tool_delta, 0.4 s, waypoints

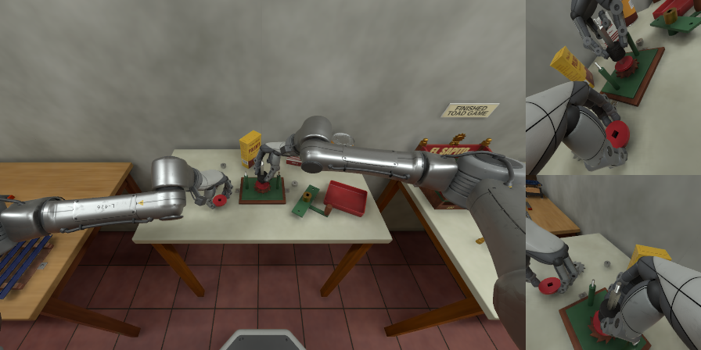R 0 490 476, -31 93 -21, -57 0 82, 25, tips 15 28 134, 26 68 136, 7 69 135, -11 45 62. L -144 551 415, -1 100 1, -57 0 -82, 43, tips 14 -21 134, 26 -79 136, 7 -80 135, -12 -46 60. Base. Head 0 46. Camera 1341, 0 72 69, 100 0 0

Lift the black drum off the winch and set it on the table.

R528500430500500500484t501524493i498485495m500491497r500502498 L500500500500500500510t499506500i500493500m500493500r500501503 B500500500
